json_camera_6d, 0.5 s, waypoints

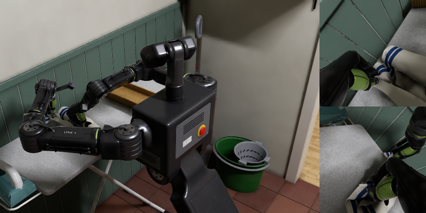R -348 90 1645, 0 84 54, -97 -14 21, 0, tips 15 35 124, 21 47 124, 4 50 124, -13 47 122, -28 49 109. L -480 32 1732, 0 84 55, 43 49 -75, 0, tips 14 -38 125, 21 -52 126, 4 -50 126, -13 -47 122, -27 -49 109. Base. Camera 1947, 0 -83 -55
{"right": {"position": [-0.348, 0.090, 1.645], "rotation": [-0.256, 0.525, -0.812, -0.967, -0.142, 0.213], "gripper": 0.000, "thumb": [0.015, 0.035, 0.124], "index": [0.021, 0.047, 0.124], "middle": [0.004, 0.050, 0.124], "ring": [-0.013, 0.047, 0.122], "little": [-0.028, 0.049, 0.109]}, "left": {"position": [-0.480, 0.032, 1.732], "rotation": [0.901, -0.239, 0.361, 0.433, 0.494, -0.754], "gripper": 0.000, "thumb": [0.014, -0.038, 0.125], "index": [0.021, -0.052, 0.126], "middle": [0.004, -0.050, 0.126], "ring": [-0.013, -0.047, 0.122], "little": [-0.027, -0.049, 0.109]}, "base": [0.000, 0.000, 0.000]}

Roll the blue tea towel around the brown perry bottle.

{"right": {"position": [-0.288, 0.039, 1.697], "rotation": [-0.282, 0.523, -0.805, -0.959, -0.146, 0.241], "gripper": 0.000, "thumb": [0.017, 0.047, 0.120], "index": [0.020, 0.040, 0.121], "middle": [0.004, 0.050, 0.124], "ring": [-0.013, 0.048, 0.122], "little": [-0.028, 0.050, 0.109]}, "left": {"position": [-0.430, -0.012, 1.773], "rotation": [0.984, -0.104, 0.144, 0.177, 0.543, -0.821], "gripper": 0.000, "thumb": [0.016, -0.056, 0.119], "index": [0.020, -0.042, 0.122], "middle": [0.005, -0.045, 0.124], "ring": [-0.013, -0.048, 0.122], "little": [-0.027, -0.049, 0.109]}, "base": [0.000, 0.000, 0.000]}
